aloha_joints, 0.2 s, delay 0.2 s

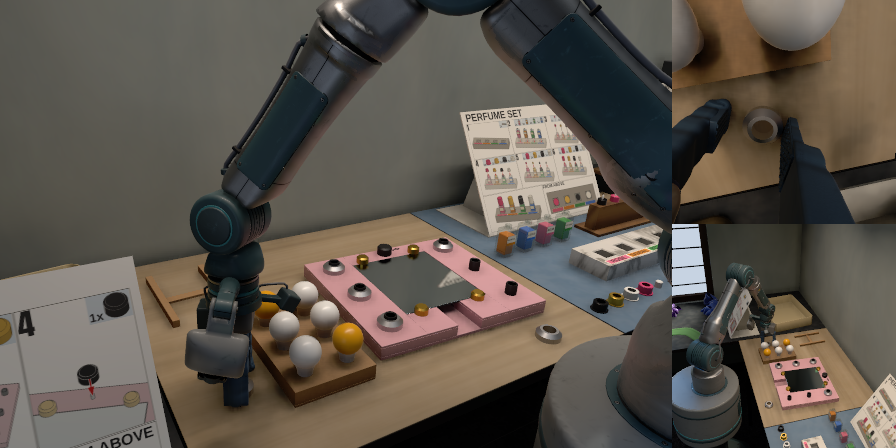R joints -51 42 104 9 35 -26, 350 431 13, -9 4 -100, -93 36 10, 57. Torso joints 114. Base. Camera -226 569 514, 83 -40 -39, -42 -91 4
[-0.890, 0.740, 1.822, 0.162, 0.613, -0.445, 0.64, 0.114, 0.000, 0.000, 0.000]

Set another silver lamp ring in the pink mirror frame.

[-0.891, 0.741, 1.824, 0.162, 0.608, -0.444, 0.03, 0.114, 0.000, 0.000, 0.000]
